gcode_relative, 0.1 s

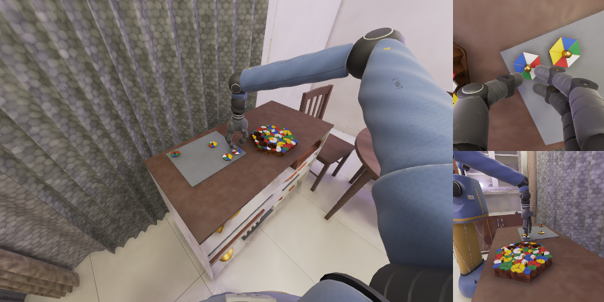R 830 -199 67, 0 1 -100, -9 100 1, 15, tips 0 -20 177, 15 18 178, -15 18 178. Base. Head -10 42. Camera 140 -20 662, 73 -13 -67, -17 -98 0

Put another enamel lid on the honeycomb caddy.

G91 G1 X-0.3 Y-1.5 Z-7.5
